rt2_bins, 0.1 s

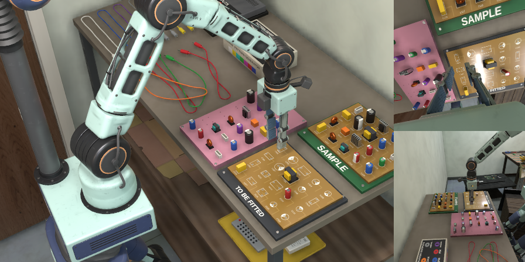R 506 9 67, 0 -1 -100, 8 -100 1, 35. Camera -176 -1094 1312, 28 68 -68, 89 -44 -7

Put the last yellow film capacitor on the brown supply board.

0 131 147 127 128 128 128 191
